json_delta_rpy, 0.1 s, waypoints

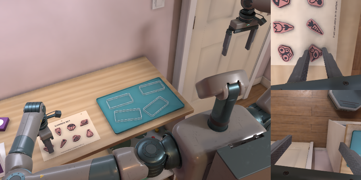R 455 -394 317, 0 0 -100, 0 100 0, 128. L 448 587 16, 1 0 -100, -97 -26 0, 34. Base. Camera -389 473 1073, 68 -27 -68, -37 -93 0

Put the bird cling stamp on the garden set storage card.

{"right": {"position": {"x": -0.2, "y": 0.1, "z": 0.1}, "rotation": {"roll": 0.0, "pitch": -0.1, "yaw": 0.0}}, "left": {"position": {"x": 0.1, "y": -0.3, "z": 0.3}, "rotation": {"roll": 0.3, "pitch": 0.5, "yaw": 0.0}, "grip": 0.37}, "base": {"forward": 0.1, "left": 0.3, "turn_left": 0.0}}
